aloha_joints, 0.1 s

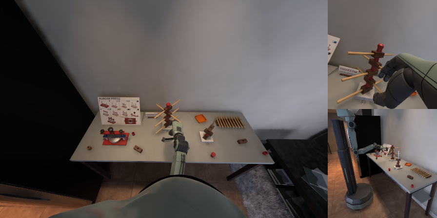R joints -9 -6 117 19 -50 2, 583 172 233, 32 40 -86, 91 10 39, 44, tips 20 25 149, 30 87 150, 9 87 150, -14 48 80. Torso joints 766. Base. Head 23 46. Camera 104 31 968, 64 27 -72, 39 -92 0
[-0.156, -0.113, 2.041, 0.334, -0.868, 0.027, 0.38, 0.020, 0.025, 0.149, 0.030, 0.087, 0.150, 0.009, 0.087, 0.150, -0.014, 0.048, 0.080, 0.766, 0.000, 0.000, 0.000, 0.401, 0.800]

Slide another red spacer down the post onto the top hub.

[-0.260, -0.106, 1.992, 0.375, -0.864, -0.005, 0.38, 0.020, 0.025, 0.149, 0.030, 0.087, 0.150, 0.008, 0.087, 0.150, -0.014, 0.048, 0.080, 0.766, 0.000, 0.000, 0.000, 0.401, 0.800]
